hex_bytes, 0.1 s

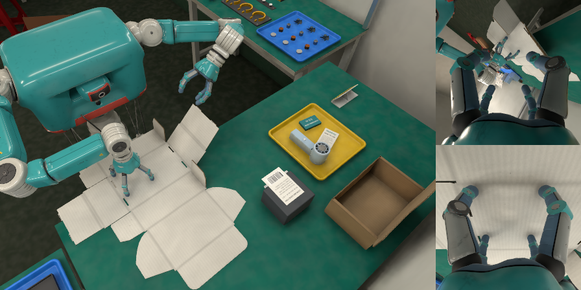R -290 927 539, 1 100 0, 99 -1 -11, 119, tips 0 -66 123, 66 0 123, 0 66 123, -66 0 124. L -91 740 747, -60 63 -49, 50 77 39, 78, tips 0 46 123, 46 0 124, 0 -46 123, -46 0 123. Base. Camera 941, 0 81 59, 100 0 0

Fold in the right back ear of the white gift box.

80080080080080080014B80080080080080080080080080080080080080080080080080080060B800800800800800800800800800800800800800800800
